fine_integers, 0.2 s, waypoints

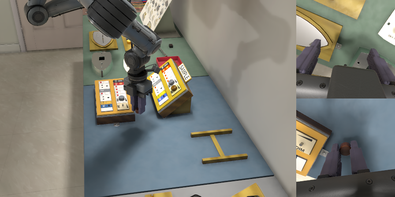R 278 -325 84, 1 0 -100, 63 -77 0, 21. L 292 356 151, 10 14 -99, 14 -98 -12, 94. Base. Camera 80 -1340 789, 19 82 -54, 97 -23 0
27822,-32464,8439,29575,10537,79,2141,29207,35634,15131,-29999,-1955,-1610,9357,0,0,0

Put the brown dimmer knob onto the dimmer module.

24963,-28006,8339,29968,9512,-37,1015,29246,35660,15138,-29994,-1949,-1618,9357,-4,1,-1
